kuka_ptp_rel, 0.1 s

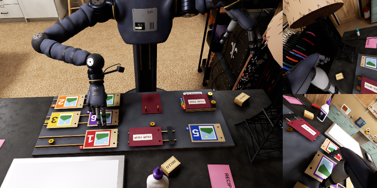R joints 71 53 -80 115 43 -72 67, 547 -196 805, 2 0 -100, 100 1 2, 95, tips 15 -9 124, 24 101 126, 6 102 125, -10 40 66, -21 39 60. L joints 131 60 -102 114 80 -108 93, 477 330 1069, 0 0 -100, -67 -74 0, 96, tips 15 12 123, 21 -106 124, 4 -106 125, -13 -107 122, -28 -104 102. Torso joints 571. Base. Camera 1180 -25 1491, -74 -1 -68, 2 100 -4

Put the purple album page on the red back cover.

R: PTP_REL {A1 -0.32, A2 0.03, A3 -0.16, A4 0.08, A5 -0.66, A6 0.13, A7 0.21}
